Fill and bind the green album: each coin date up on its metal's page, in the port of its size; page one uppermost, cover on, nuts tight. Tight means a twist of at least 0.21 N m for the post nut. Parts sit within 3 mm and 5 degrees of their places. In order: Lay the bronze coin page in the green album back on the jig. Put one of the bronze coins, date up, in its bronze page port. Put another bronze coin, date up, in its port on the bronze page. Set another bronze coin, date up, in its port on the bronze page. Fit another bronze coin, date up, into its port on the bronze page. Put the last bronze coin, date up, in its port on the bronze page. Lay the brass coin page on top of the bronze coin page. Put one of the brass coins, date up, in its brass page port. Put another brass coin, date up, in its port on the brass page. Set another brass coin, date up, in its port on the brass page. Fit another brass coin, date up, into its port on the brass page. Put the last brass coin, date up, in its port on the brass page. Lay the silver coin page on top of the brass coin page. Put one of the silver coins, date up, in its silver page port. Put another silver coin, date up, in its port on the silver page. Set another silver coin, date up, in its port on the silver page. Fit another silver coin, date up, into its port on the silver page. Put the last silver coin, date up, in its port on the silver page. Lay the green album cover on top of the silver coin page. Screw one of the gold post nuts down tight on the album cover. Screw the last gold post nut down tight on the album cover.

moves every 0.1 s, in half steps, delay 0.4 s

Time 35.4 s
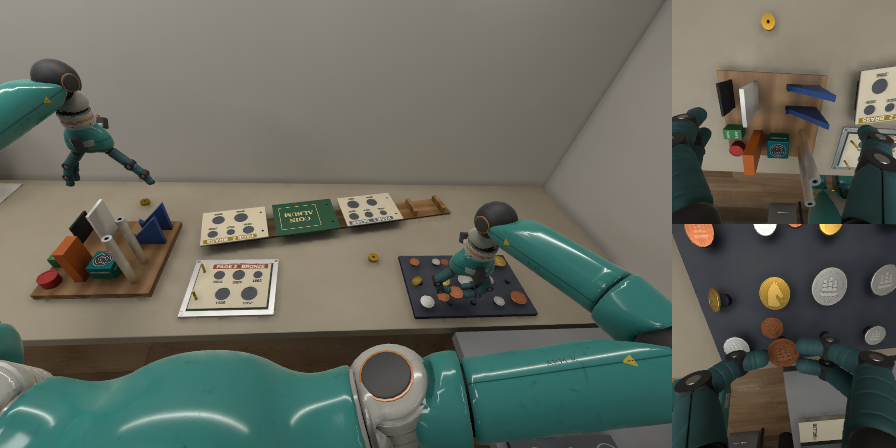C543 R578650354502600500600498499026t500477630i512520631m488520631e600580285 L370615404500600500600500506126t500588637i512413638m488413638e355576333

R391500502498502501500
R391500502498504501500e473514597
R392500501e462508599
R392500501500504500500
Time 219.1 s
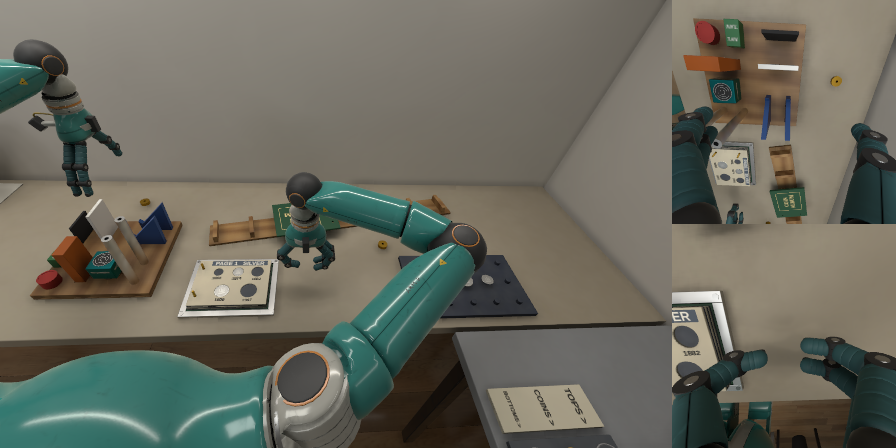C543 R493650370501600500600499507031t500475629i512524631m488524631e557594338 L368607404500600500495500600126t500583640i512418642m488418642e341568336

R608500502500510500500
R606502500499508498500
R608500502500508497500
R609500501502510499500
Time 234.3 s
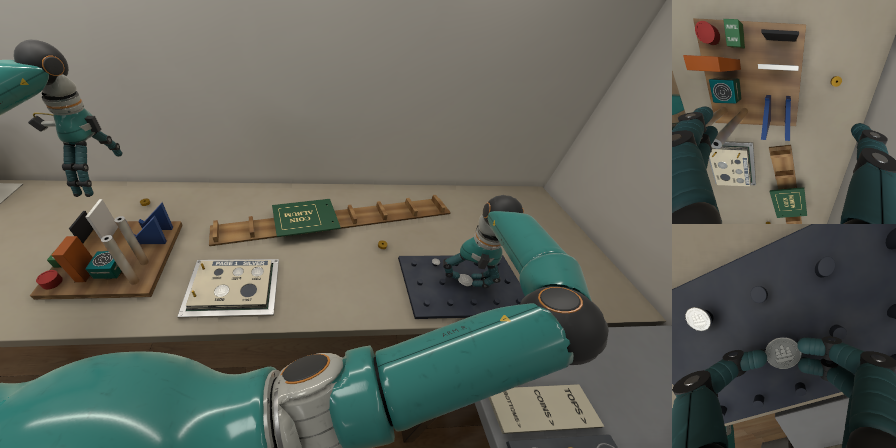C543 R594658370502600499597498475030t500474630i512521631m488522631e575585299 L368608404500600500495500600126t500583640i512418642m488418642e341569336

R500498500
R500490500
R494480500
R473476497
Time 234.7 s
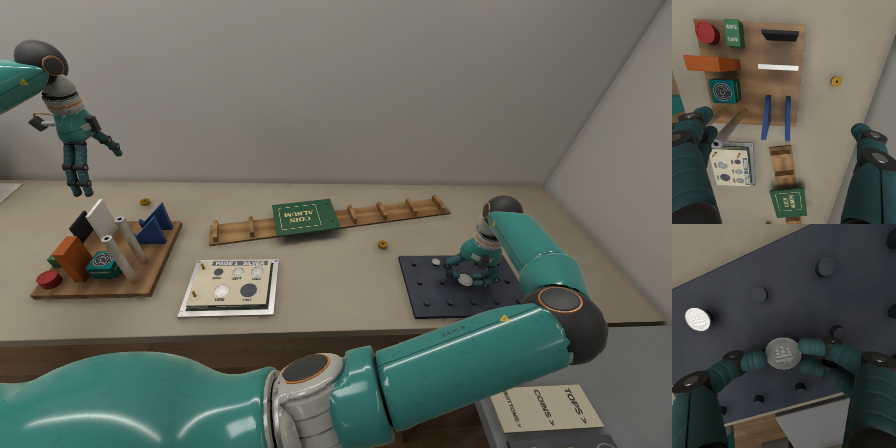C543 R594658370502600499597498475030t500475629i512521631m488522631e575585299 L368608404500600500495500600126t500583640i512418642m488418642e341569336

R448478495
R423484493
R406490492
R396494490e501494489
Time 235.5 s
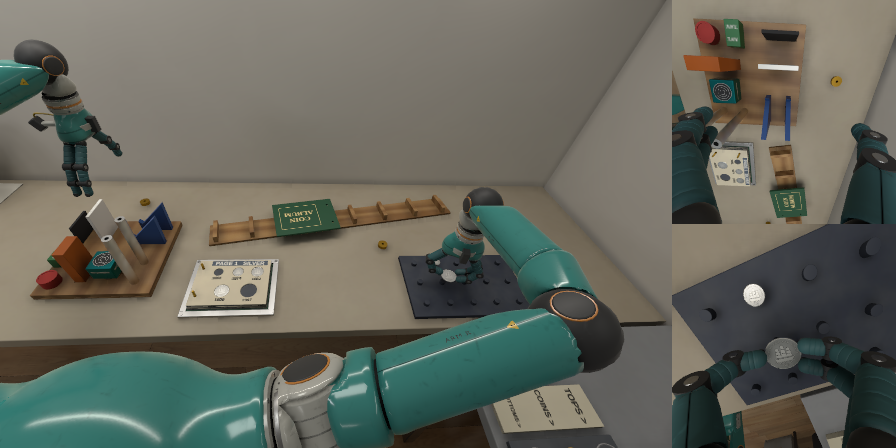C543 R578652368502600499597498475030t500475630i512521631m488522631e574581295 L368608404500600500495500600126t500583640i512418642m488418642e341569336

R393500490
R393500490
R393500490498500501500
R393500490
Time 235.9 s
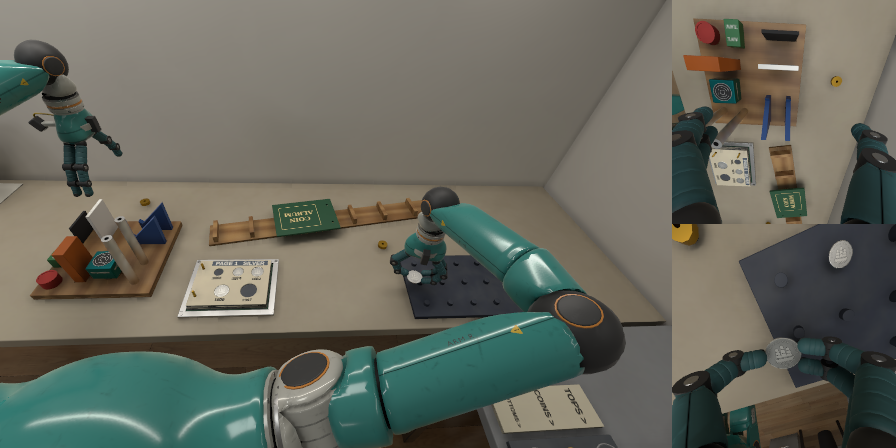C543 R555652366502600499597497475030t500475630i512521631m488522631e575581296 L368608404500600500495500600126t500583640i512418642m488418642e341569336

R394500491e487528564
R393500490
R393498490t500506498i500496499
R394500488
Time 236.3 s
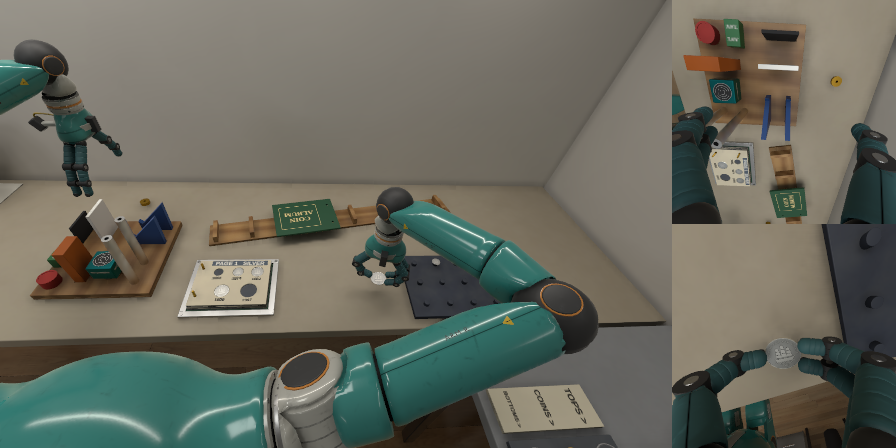C543 R532652364502600499597498475030t500475630i512521631m488522631e574586304 L368608404500600500495500600126t500583640i512418642m488418642e341569336

R393500490
R393500490
R393500490
R393502490
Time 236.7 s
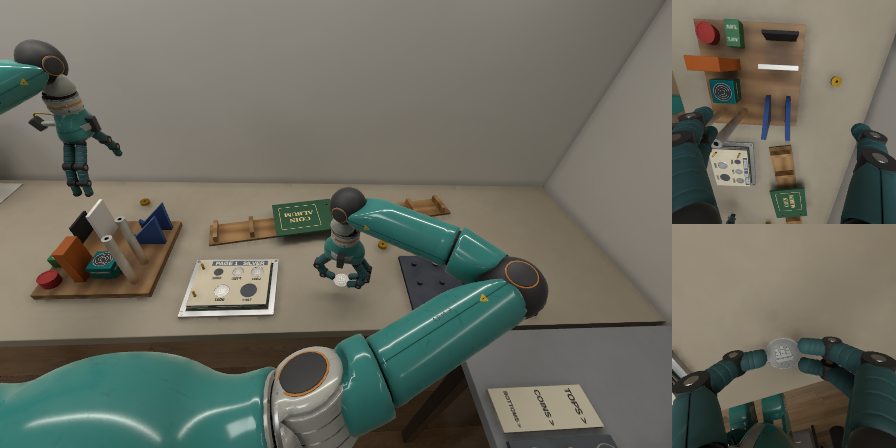C543 R510652362502600499597498475030t500475630i512521631m488522631e569593320 L368608404500600500495500600126t500583640i512418642m488418642e341569336

R396502490e414514575
R400502489
R407502491
R421506492
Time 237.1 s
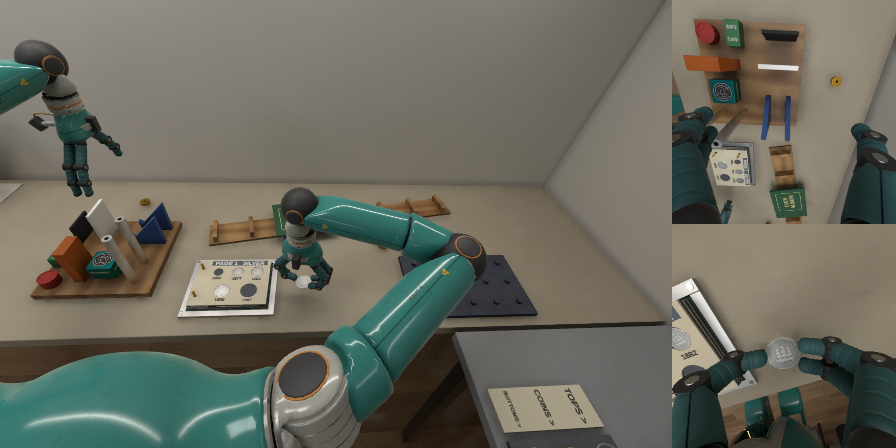C543 R487652359502600499597498475029t500475630i512521631m488522631e557600339 L368608404500600500495500600126t500583640i512418642m488418642e341569336

R438506493
R462510496
R482512500
R494510500
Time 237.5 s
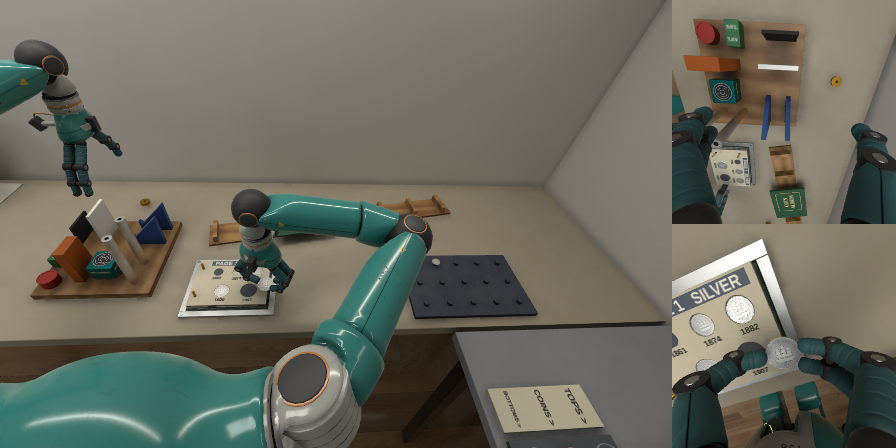C543 R465652357502600498597498475029t500475630i512521631m488522631e538603354 L368608404500600500495500600126t500583640i512418642m488418642e341569336

hold
R500500500
hold
hold
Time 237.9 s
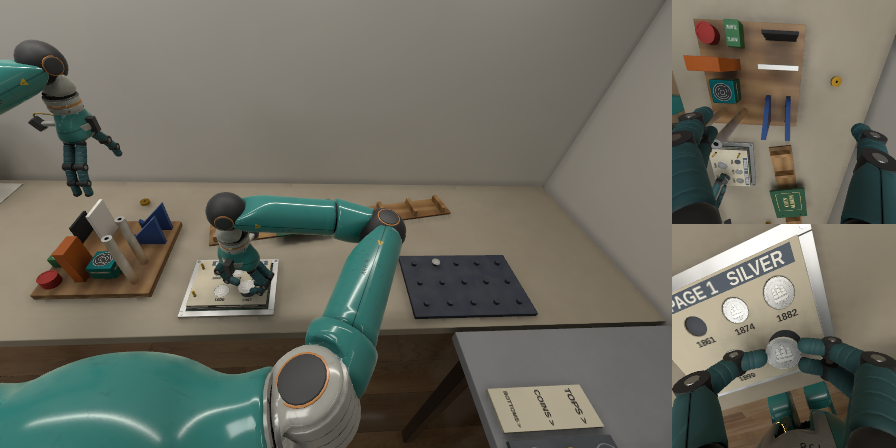C543 R456654357502600498597498475029t500475630i512521631m488522631e528605358 L368608404500600500495500600126t500583640i512418642m488418642e341569336

hold
R503504500
R503510500501498502500
R503512500
R501510502500500500500
R500506500
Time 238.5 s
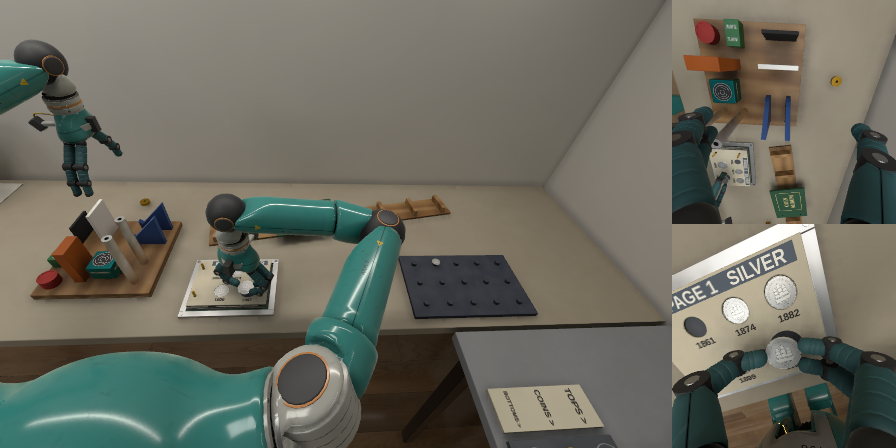C543 R456655357501600498597498475029t500475630i512521631m488522631e528605358 L368608404500600500495500600126t500583640i512418642m488418642e341569336

R500504500t500504498i500497499m500496498
Rt500501500i500499500m500499500
Rt500499500i500501500m500501500
Rt500498500i500502500m500502500
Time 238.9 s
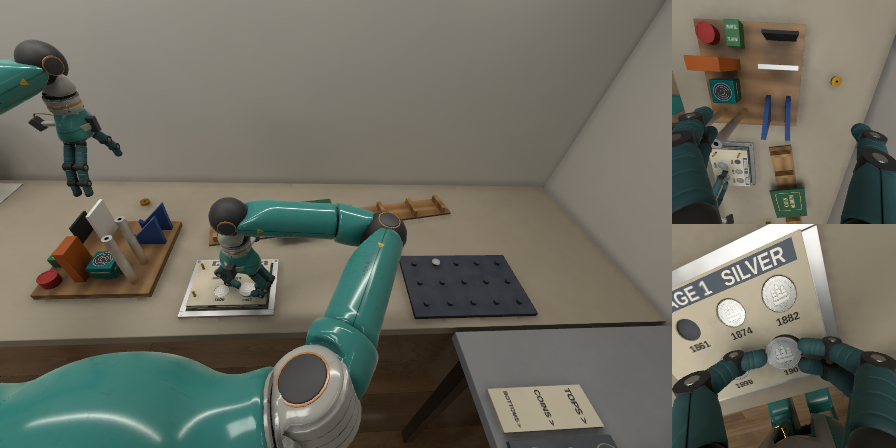C543 R456657357501600499597499475029t500475630i512521631m488522631e529606358 L368608404500600500495500600126t500583640i512418642m488418642e341569336

Rt500496500i500504500m500504500
Ri500505500m500505500
Rt500499500m500503500
hold
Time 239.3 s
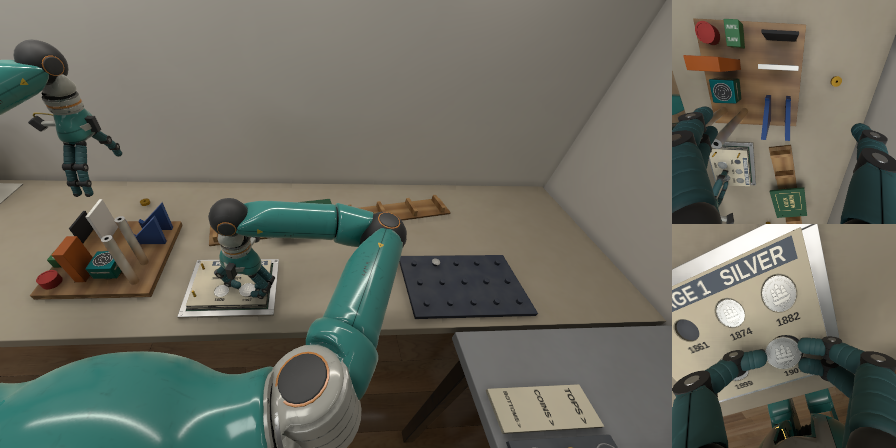C543 R456657357501600499597499475030t500474630i512522631m488522631e529607358 L368608404500600500495500600126t500583640i512418642m488418642e341569336

Rm500500499
R503498497
R506498498
R507500499i500500499
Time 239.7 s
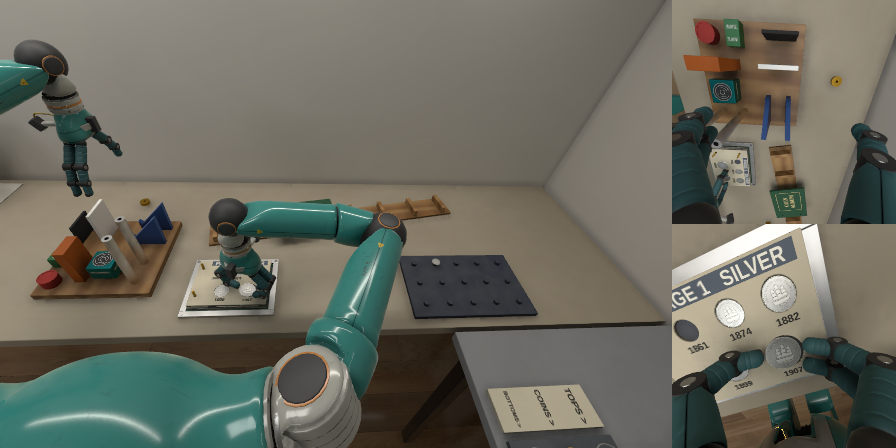C543 R456657357501600499597499475038t500472630i512527631m488527631e529607358 L368608404500600500495500600126t500583640i512418642m488418642e341569336

R506500498
R500500500
R491500502
R489500502
R489500502
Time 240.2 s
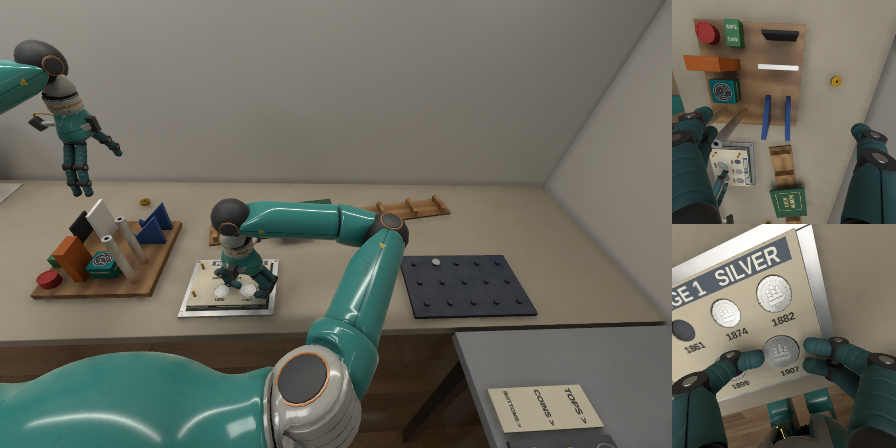C543 R457657356501600499597499475037t500472630i512527631m488526631e530607357 L368608404500600500495500600126t500583640i512418642m488418642e341569336

hold
hold
hold
R500490500t500505500i500495500m500495500
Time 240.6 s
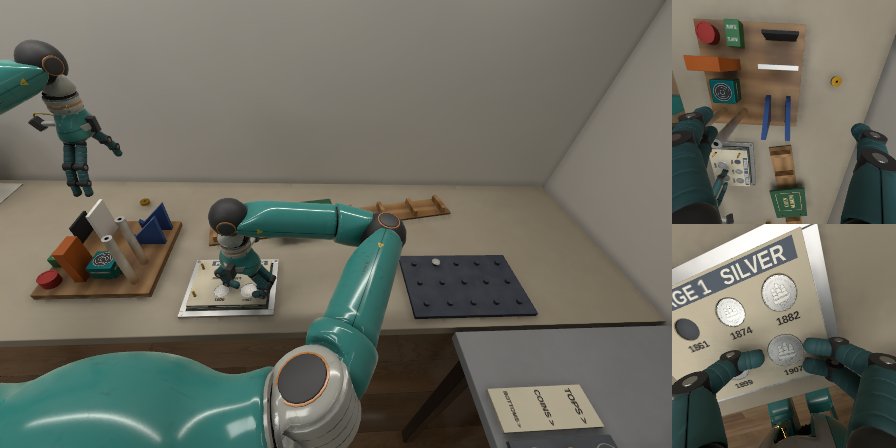C543 R456657357501600499597499475037t500472630i512527630m488526631e529607358 L368608404500600500495500600126t500583640i512418642m488418642e341569336

R506480500
R527474506500498500500t500505500i500495500m500495500
R549474510500494500500i500496500m500497500
R573480516500490500500t500502499
R591486522500488500500t500499499i500499500e584478451
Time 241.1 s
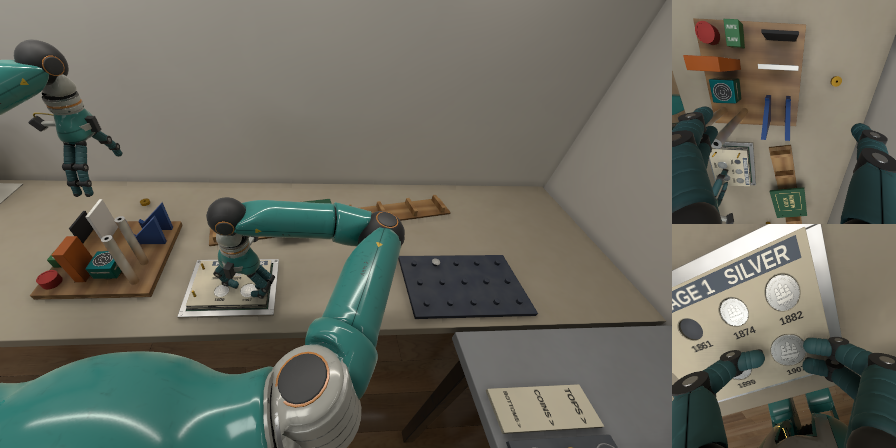C543 R455656357501600499597499475036t500473630i512526630m488525630e528606358 L368608404500600500495500600126t500583640i512418642m488418642e341569336

R602492523500488500500t500501498i500497499m500497499
R603496524500486500500t500499500i500499500m500499500
R603498524499486498500t500502500i500498500m500498500
R603500524499484498500t500501501i500501501m500501501
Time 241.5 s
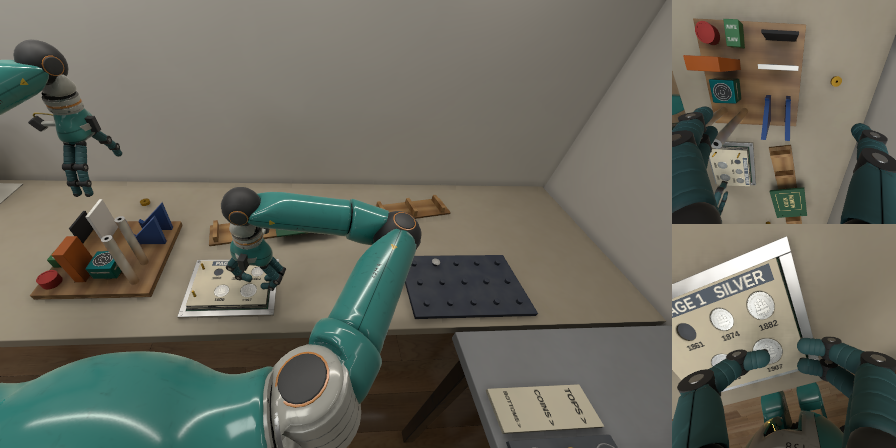C543 R465651359501600499598499479025t500478630i512520630m488521630e538603354 L368608404500600500495500600126t500583640i512418642m488418642e341569336

R603500524500484500500
R605500523502484499500m500501500
R605500523502484499500
R603500524500482500500
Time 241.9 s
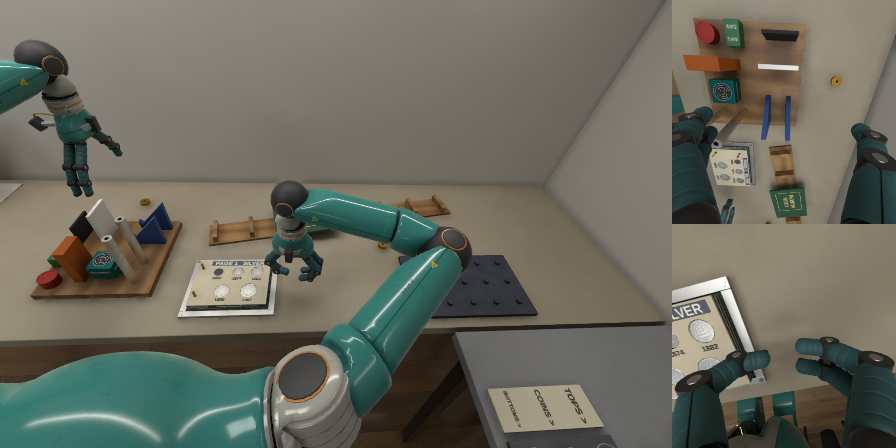C543 R487650364501600499599499489024t500478629i512519630m488519630e556600340 L368608404500600500495500600126t500583640i512418642m488418642e341569336

R603500524500482500500
R603500524502482499500
R603500524502484499500
R602500523500484500500
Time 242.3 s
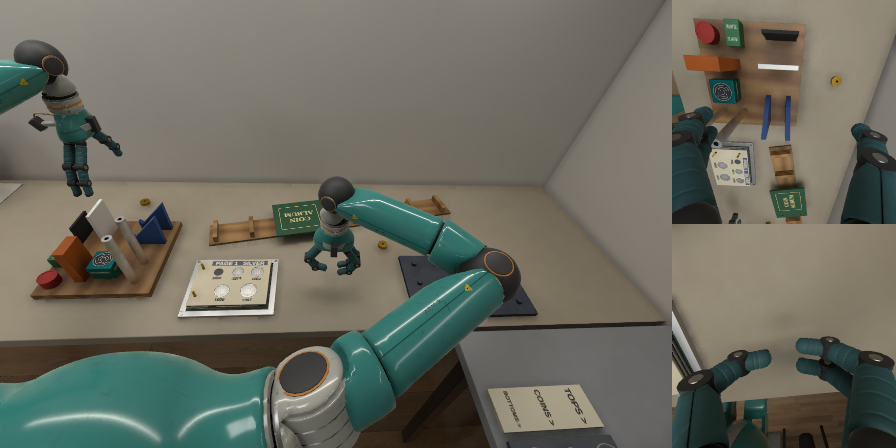C543 R509650369501600499600499501023t500479629i512519631m488520631e568595324 L368608404500600500495500600126t500583640i512418642m488418642e341569336

R602500523500484500500
R603502524502484499500
R605502523502484499500
R603502524500484497500
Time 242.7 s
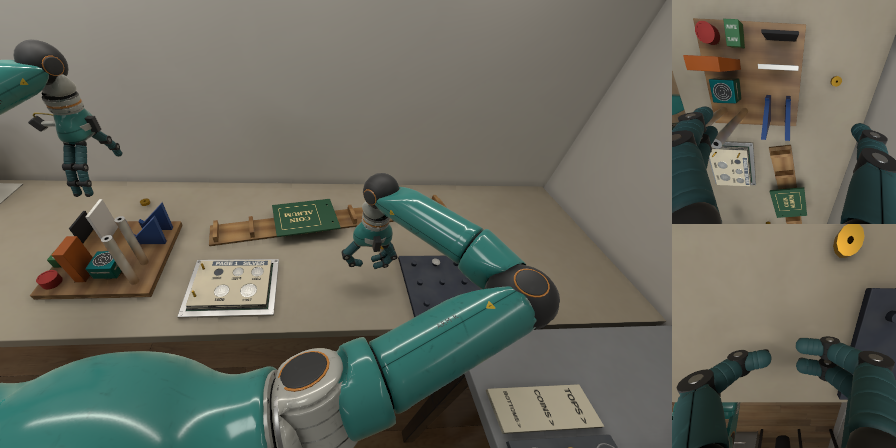C543 R531650374501600500599499513023t500479629i512520631m488520630e573591312 L368608404500600500495500600126t500583640i512418642m488418642e341569336

R599502523500486497500
R589504520502488499500
R575504517500492500500
R559506513500494500500
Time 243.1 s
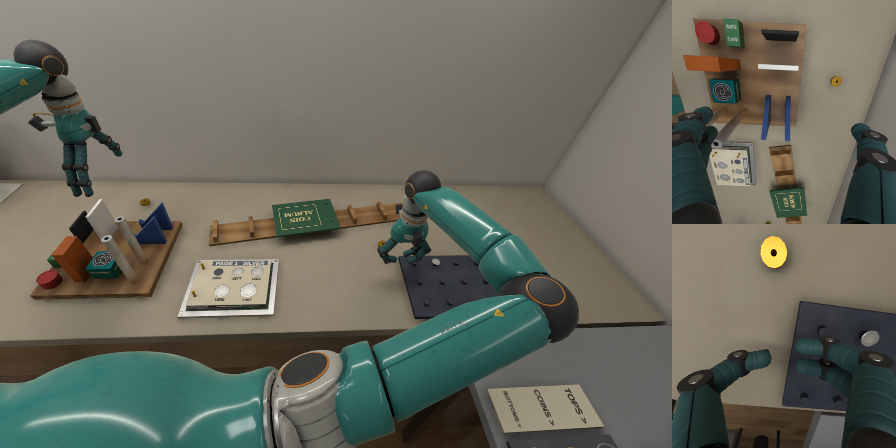C543 R554650379501600500597499525024t500479629i512520631m488520630e574589307 L368608404500600500495500600126t500583640i512418642m488418642e341569336

R535512510502496499500
R518514506
Re498496501
R500502500499498498500
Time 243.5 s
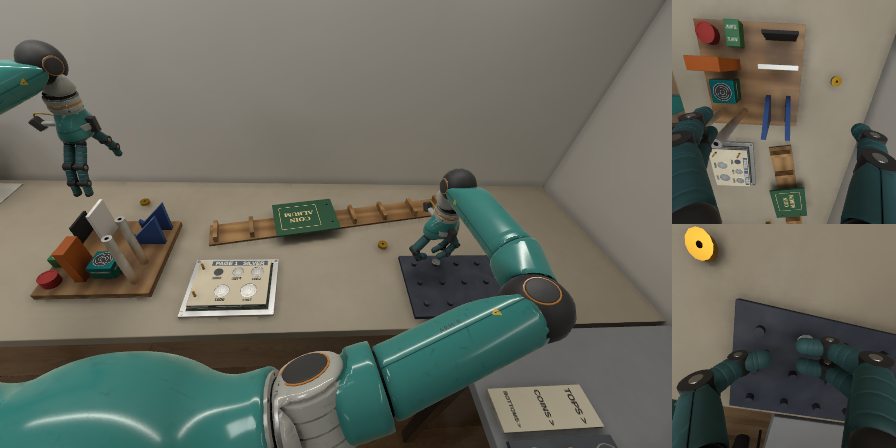C543 R573651383501600500594499533024t500479629i512520631m488520630e574590308 L368608404500600500495500600126t500583640i512418642m488418642e341569336

hold
R500502500500500500500
hold
hold
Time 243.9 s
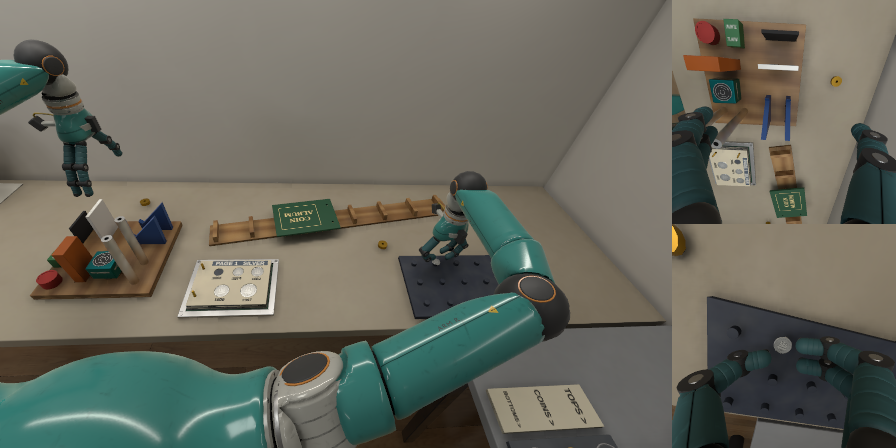C543 R578653384501600500594499535024t500479629i512520631m488520630e574591310 L368608404500600500495500600126t500583640i512418642m488418642e341569336

hold
R500506500
R500514500
R499520498
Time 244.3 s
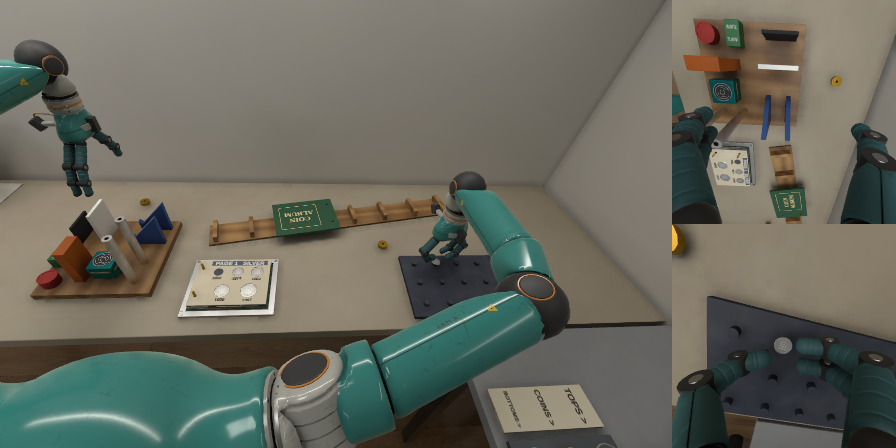C543 R578653384502600500594498535024t500479629i512520631m488520630e574591310 L368608404500600500495500600126t500583640i512418642m488418642e341569336

R499520498501500502500
R500516500
R500508503t500505500i500496500m500496500
Ri500495500m500495500
R500500500t500505500i500495500m500495500
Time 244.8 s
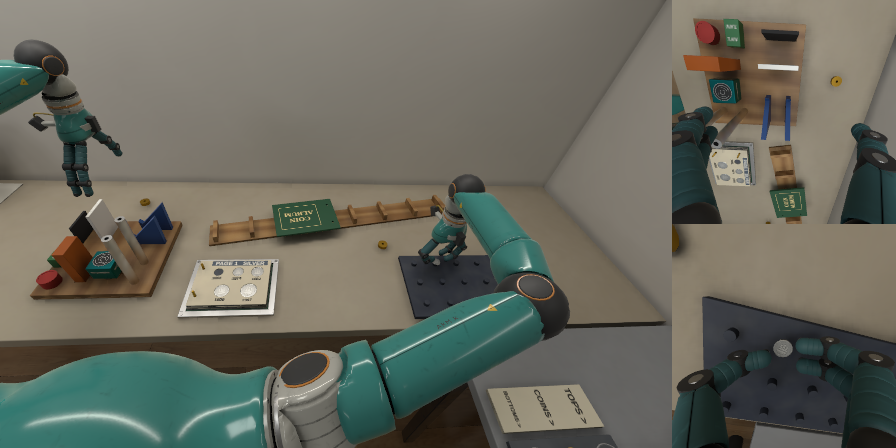C543 R578656384502600500594498535024t500479629i512520631m488520630e574591310 L368608404500600500495500600126t500583640i512418642m488418642e341569336

Rt500503500i500495500m500495500
Rt500503500i500495500m500495500
Rt500498500i500495500m500500499
Rt500500499i500499499m500498499
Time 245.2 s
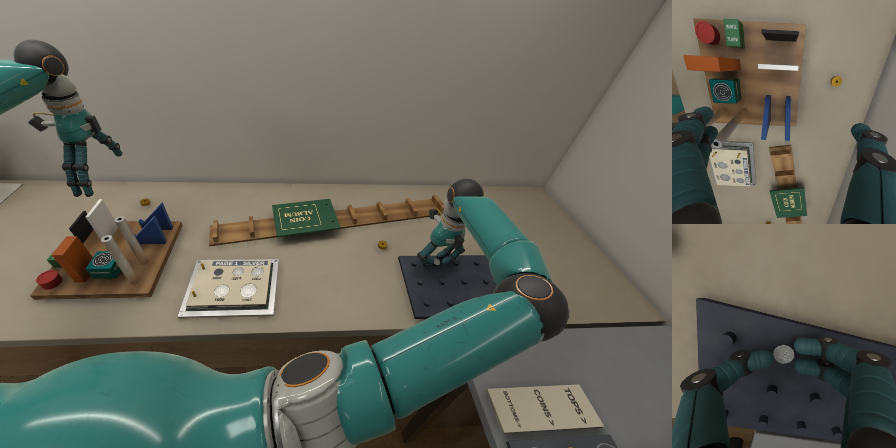C543 R578658384501600501594499535017t500482629i512517631m488517631e574592310 L368608404500600500495500600126t500583640i512418642m488418642e341569336

Rt500503497i500498497m500497498
Ri500500498m500498499
Rt500504498i500498499m500497499
hold
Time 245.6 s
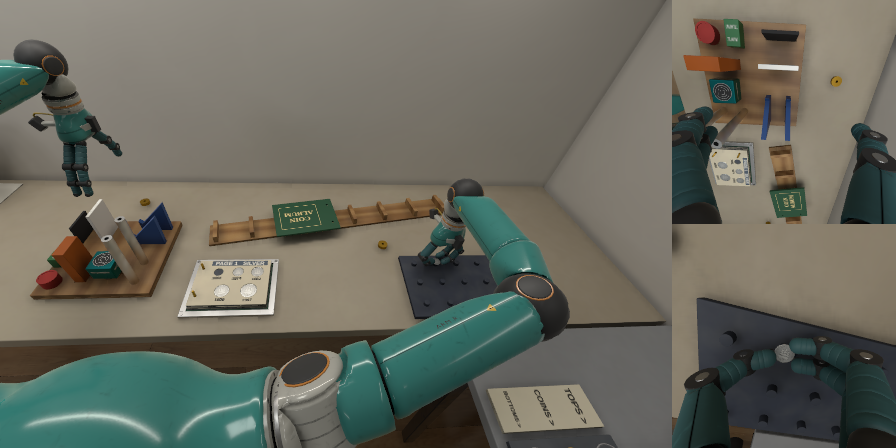C543 R578658384501600501594499535013t500483630i512513632m488514631e574592310 L368608404500600500495500600126t500583640i512418642m488418642e341569336

hold
R500490500m500496498
R496478498
R472474495
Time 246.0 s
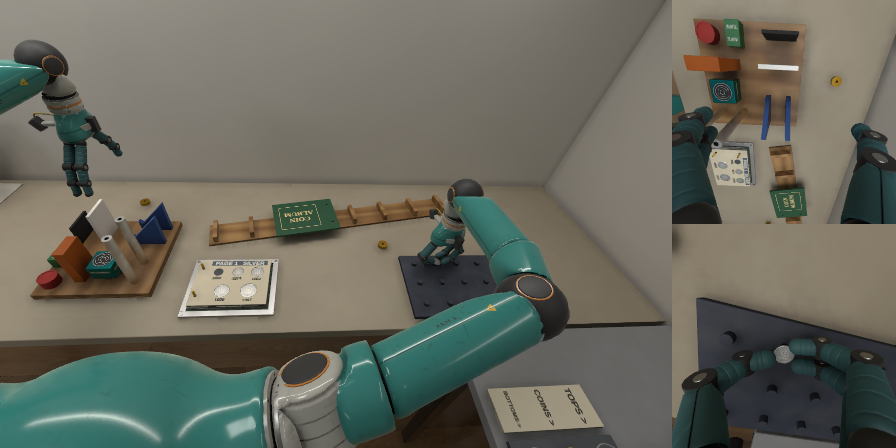C543 R578658384501600501594499535013t500483629i512513630m488515631e574592310 L368608404500600500495500600126t500583640i512418642m488418642e341569336

R444478493
R417484493
R400490492t500504498m500495498
R392496488
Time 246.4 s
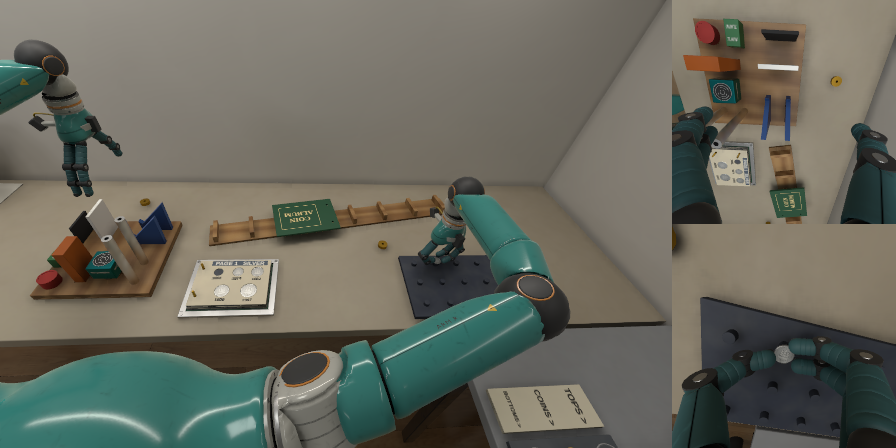C543 R578656384501600501594499535013t500483629i512513631m488515631e574591309 L368608404500600500495500600126t500583640i512418642m488418642e341569336

R389498488
R389500488
R390500490i500497499e489512533
R390500490t500505498e484516543
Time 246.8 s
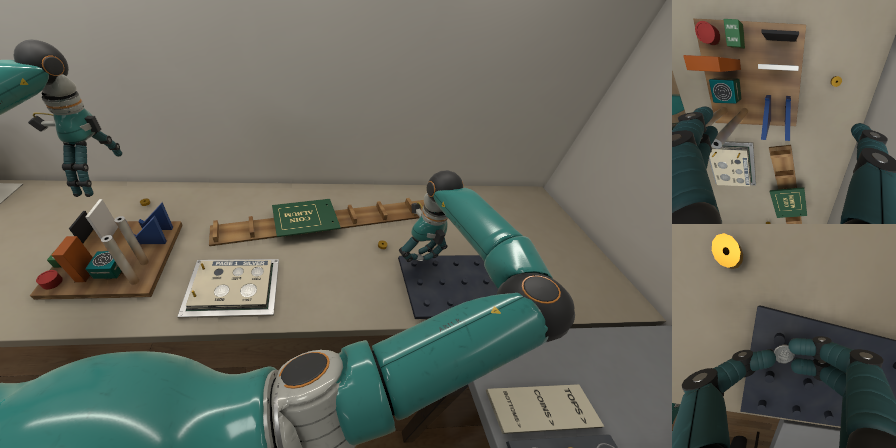C543 R562652383501600501594498535013t500483629i512513631m488515631e574590309 L368608404500600500495500600126t500583640i512418642m488418642e341569336

R390498490e480518550
R389500488e473524558
R390500487m500495497e466526564
R390500490e460524569
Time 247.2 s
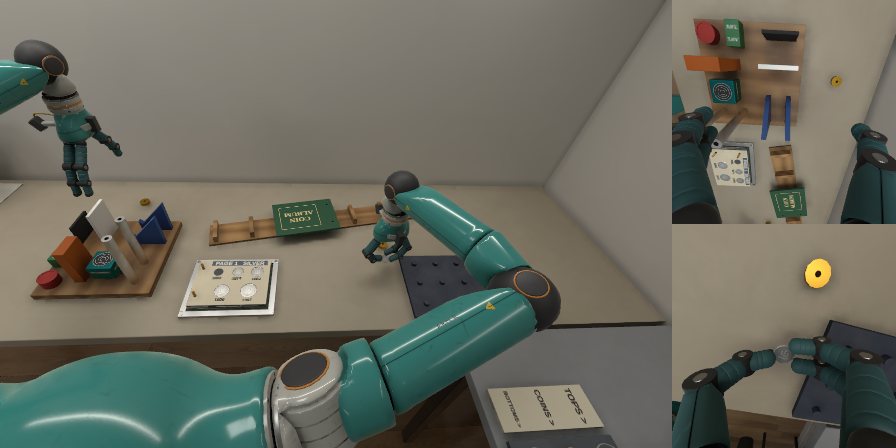C543 R538652380501600501594498535013t500483629i512513631m488514631e572592314 L368608404500600500495500600126t500583640i512418642m488418642e341569336

R390500490498500501500e450518570
R390502487
R389500488
R390502487
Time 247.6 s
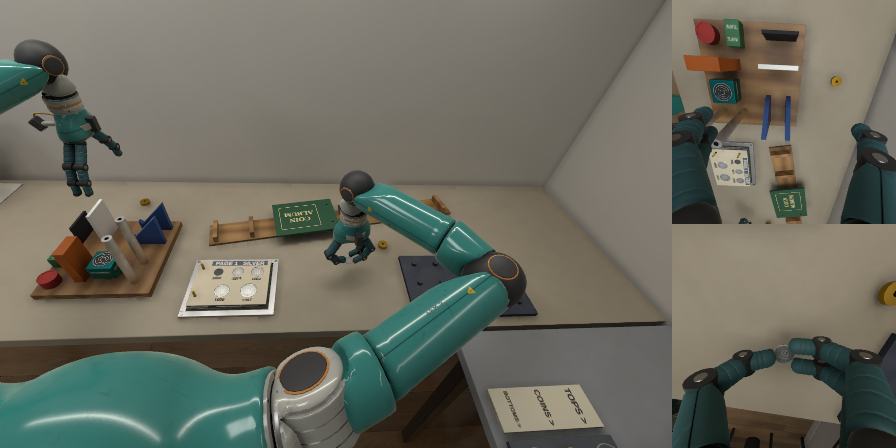C543 R514652378501600501594498535013t500483630i512513631m488514631e567597326 L368608404500600500495500600126t500583640i512418642m488418642e341569336

R390498490
R390498490
R390500490
R390502487e406504550
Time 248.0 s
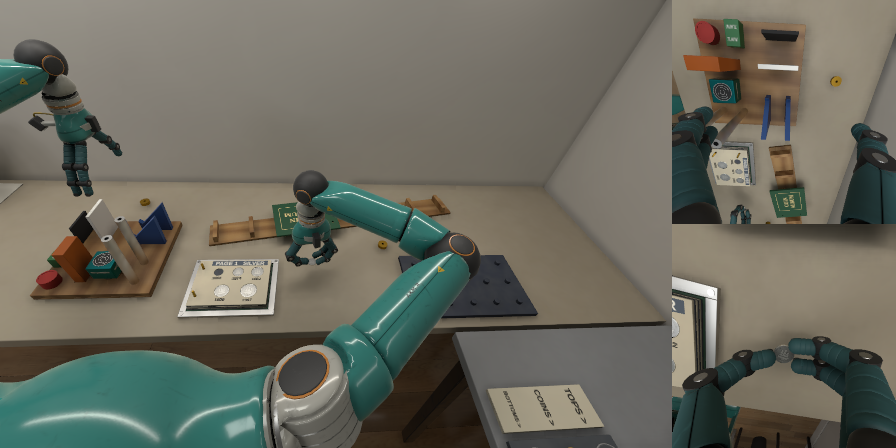C543 R490652375501600500594499535013t500483630i512512631m488514631e555601341 L368608404500600500495500600126t500583640i512418642m488418642e341568336

R392502488e402498543
R394502488
R401500490
R417506490
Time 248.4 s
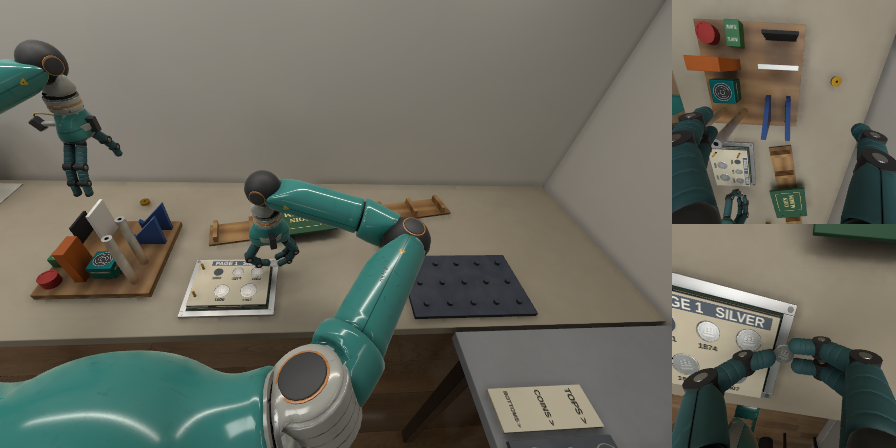C543 R467652373501600500594499535013t500483630i512512631m488514631e537605354 L368608404500600500495500600126t500583640i512418642m488418642e341568336

R435508493500500500500
R459512496
R480512499
R493508501
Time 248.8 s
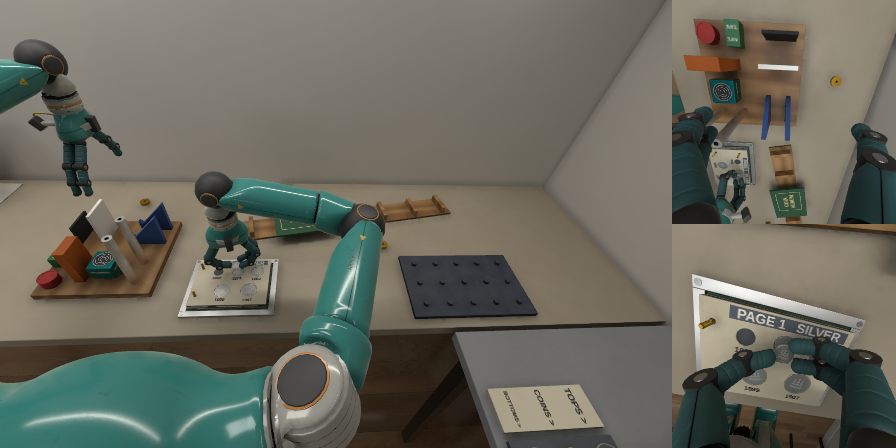C543 R444652371501600500594499535013t500483630i512512631m488514631e516605362 L368608404500600500495500600126t500583640i512418642m488418642e341569336

hold
R500500500
hold
hold
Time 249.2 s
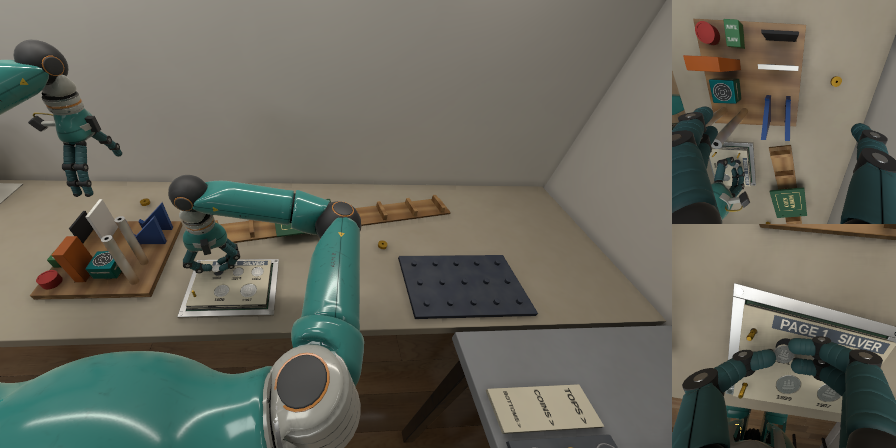C543 R434654370501600499594499535013t500483630i512512631m488514631e507606363 L368608404500600500495500600126t500583640i512418642m488418642e341569336

R504506499
R506510498
R504512499
R502510499
R500508500
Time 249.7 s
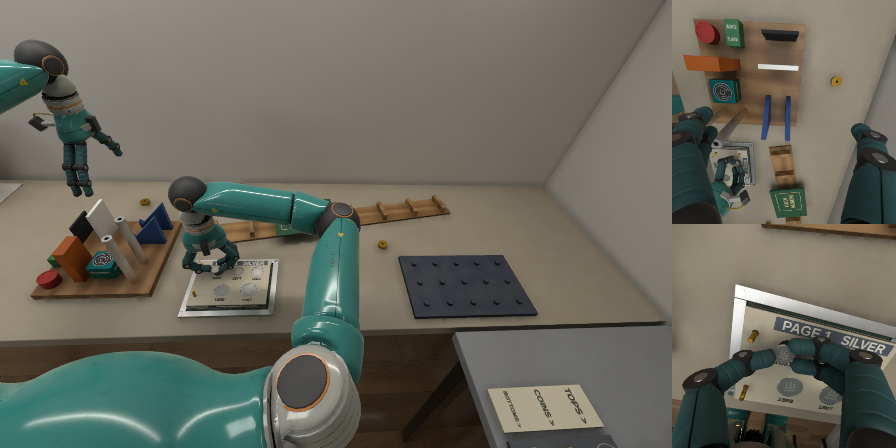C543 R434655370501600500594499535013t500483630i512512631m488514631e507606363 L368608404500600500495500600126t500583640i512418642m488418642e341569336

R500504500t500504498i500498499m500496498
Rt500501499i500499499m500499499
Rt500499500i500501500m500501500
Rt500498500i500502500m500502500
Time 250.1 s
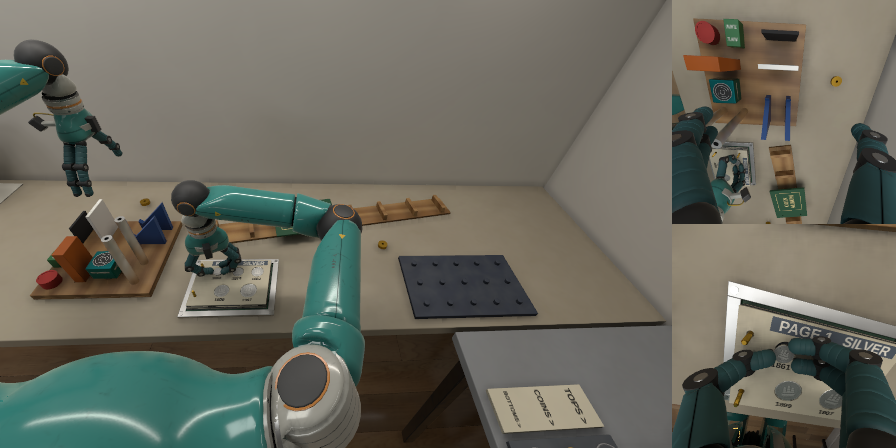C543 R435657369501600500594499535013t500483630i512512631m488514631e508608363 L368608404500600500495500600126t500583640i512418642m488418642e341569336

Rt500496500i500504500m500504500
Rt500497500i500506500
hold
Ri500503500
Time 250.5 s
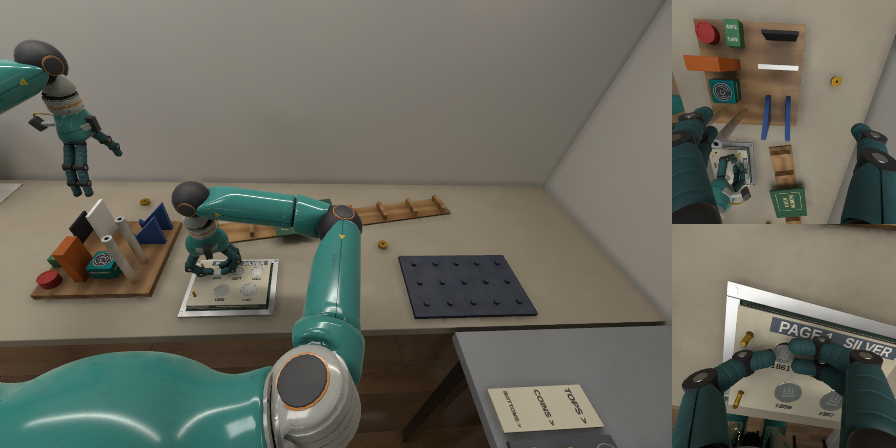C543 R435657369501600500594499535014t500483630i512513631m488515631e508608363 L368608404500600500495500600126t500583640i512418642m488418642e341569336

Ri500501500
R504498502t500501500
R507498502t500501500
R508500503
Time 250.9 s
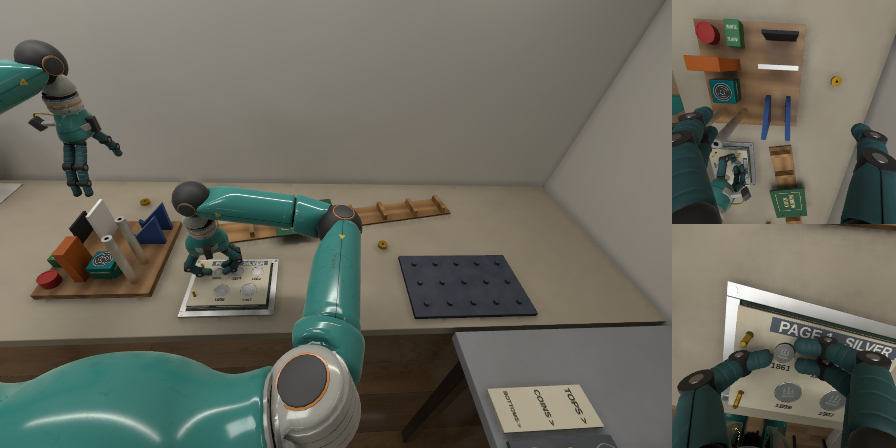C543 R435657369501600500594499535021t500480630i512519631m488518631e508608363 L368608404500600500495500600126t500583640i512418642m488418642e341569336

hold
R500500500
R492500497
R489500496
R490500498
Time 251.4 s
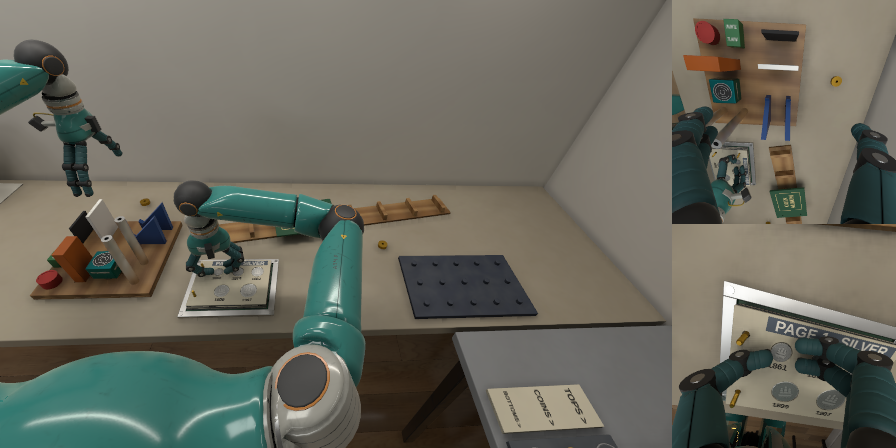C543 R436657370501600500594499535021t500480630i512519631m488518631e509608363 L368608404500600500495500600126t500583640i512418642m488418642e341569336

R495500497
hold
hold
hold
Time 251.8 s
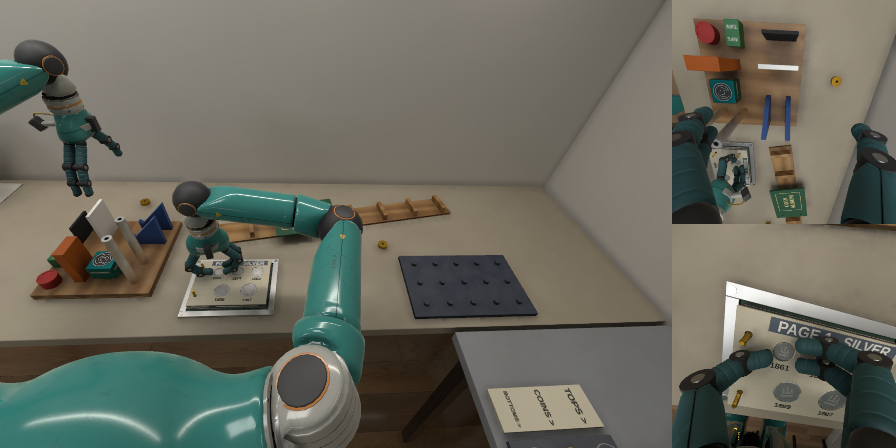C543 R435657369501600500594499535021t500480630i512519631m488518631e508608363 L368608404500600500495500600126t500583640i512418642m488418642e341569336

R500492500
R500484500
R501470502
R500460500
R500456500e497460500
